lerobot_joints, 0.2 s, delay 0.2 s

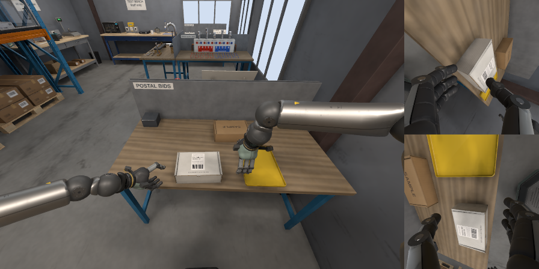R joints 103 42 -109 113 -70 -14 -20, 563 -193 220, 34 0 -94, -94 0 -34, 121, tips 0 -70 145, 23 68 147, 0 69 146, -23 68 147. L joints 58 72 -92 119 -12 -15 -109, 535 194 139, 57 -52 -64, 47 -42 77, 55, tips 0 37 145, 23 -35 147, 0 -35 147, -23 -35 147. Torso joints 810. Base. Camera 139 -1 745, 75 -2 -67, -3 -100 0
{"right_j1.pos": 102.9, "right_j2.pos": 41.8, "right_j3.pos": -108.7, "right_j4.pos": 113.2, "right_j5.pos": -70.3, "right_j6.pos": -13.9, "right_j7.pos": -20.1, "right_grip.pos": 96, "right_thumb_x.pos": 0.0, "right_thumb_y.pos": -69.8, "right_thumb_z.pos": 145.0, "right_index_x.pos": 23.0, "right_index_y.pos": 67.7, "right_index_z.pos": 147.1, "right_middle_x.pos": 0.0, "right_middle_y.pos": 68.5, "right_middle_z.pos": 146.1, "right_ring_x.pos": -23.0, "right_ring_y.pos": 67.8, "right_ring_z.pos": 146.6, "left_j1.pos": 58.4, "left_j2.pos": 71.6, "left_j3.pos": -92.4, "left_j4.pos": 119.0, "left_j5.pos": -11.9, "left_j6.pos": -15.1, "left_j7.pos": -108.7, "left_grip.pos": 43, "left_thumb_x.pos": 0.0, "left_thumb_y.pos": 36.9, "left_thumb_z.pos": 144.9, "left_index_x.pos": 23.0, "left_index_y.pos": -35.3, "left_index_z.pos": 146.6, "left_middle_x.pos": 0.0, "left_middle_y.pos": -35.4, "left_middle_z.pos": 146.6, "left_ring_x.pos": -23.0, "left_ring_y.pos": -35.1, "left_ring_z.pos": 146.7, "t1.pos": 810.5, "forward.pos": 0.0, "left.pos": 0.0, "turn_left.pos": 0.0}

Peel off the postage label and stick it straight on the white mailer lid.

{"done": true}
